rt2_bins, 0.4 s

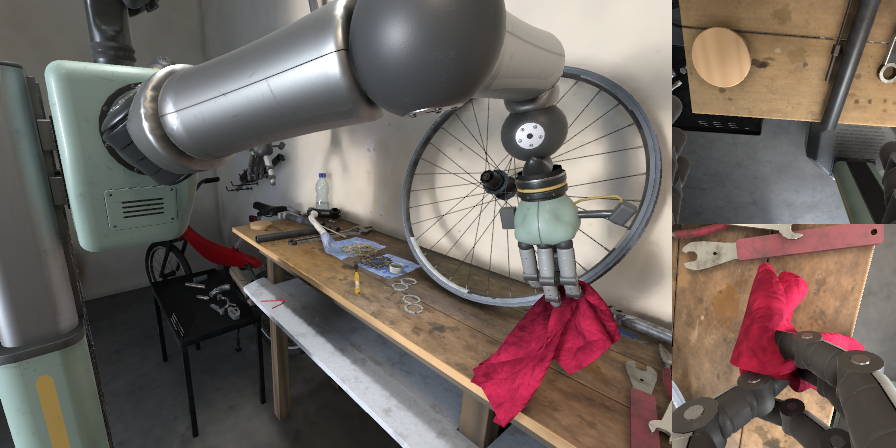R 513 -557 175, 21 -20 -96, -96 -25 -15, 0, tips 0 -4 142, 23 -4 143, 0 13 149, -23 -16 138. L 521 449 214, 0 0 -100, 0 -100 0, 126, tips 0 76 145, 23 -74 147, 0 -74 147, -23 -74 147. Camera -23 -734 404, 57 77 -27, 80 -59 1

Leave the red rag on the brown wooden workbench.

0 107 153 113 134 124 112 255 128 128 128 128 128 128 128 128 128 128 128 128 128 128 128 128 128 128 0 128 128 128 128 128 128 128 128 128 128 128 128
